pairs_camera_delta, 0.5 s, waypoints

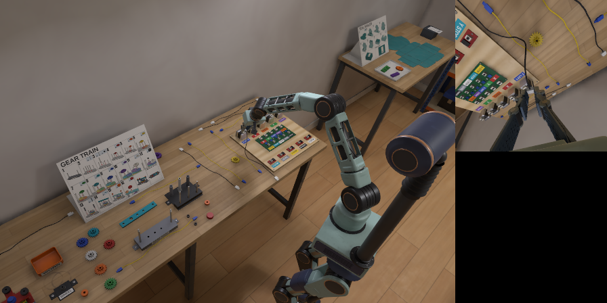R 95 -124 1850, -22 28 93, -96 12 -26, 16. Base. Camera 1384, 9 -70 -71

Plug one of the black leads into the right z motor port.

position x=+106 y=-14 z=-170 rotation rx=-22.8 ry=+15.8 rz=+12.7 grip=-16
